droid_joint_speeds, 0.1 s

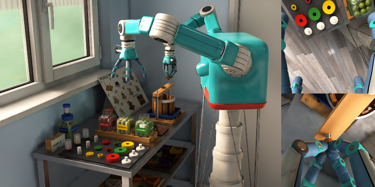R joints 20 119 -38 129 103 -59 57, 278 -474 236, 0 0 -100, 87 -50 0, 2, tips 0 -10 122, 8 0 122, 0 5 120, -9 0 122. L joints 111 43 -90 86 -65 84 -27, 479 104 370, 0 0 -100, 0 -100 0, 126, tips 0 73 123, 73 0 123, 0 -73 123, -73 0 123. Torso joints 442. Base. Camera 346 1711 732, 5 -96 -27, -100 -5 -1

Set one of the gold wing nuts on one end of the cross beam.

[0.00, -0.03, 0.00, -0.02, -0.02, -0.01, 0.00, 1.00, 0.000, 0.000, 0.000, 0.000, 0.000, 0.000, 0.000, 0.000, 0.000, 0.000, 0.000, 0.000, 0.00, -0.01, 0.00, 0.00, 0.00, 0.00, 0.00, 0.00, 0.000, 0.000, 0.000, 0.000, 0.000, 0.000, 0.000, 0.000, 0.000, 0.000, 0.000, 0.000, 0.000, 0.000, 0.000, 0.00]
